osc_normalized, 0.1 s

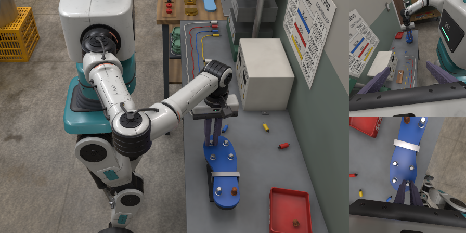R 365 -340 94, 0 0 -100, -100 -3 0, 14. L 318 175 362, 18 -73 -66, -98 -14 -12, 128. Base. Camera 185 -1132 956, 6 73 -69, 100 -8 0

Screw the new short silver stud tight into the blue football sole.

[0.000, 0.000, 0.000, 0.000, 0.000, -0.311, 1.00, 0.000, 0.000, 0.000, 0.000, 0.000, 0.000, -1.00, 0.000, 0.000, 0.000]
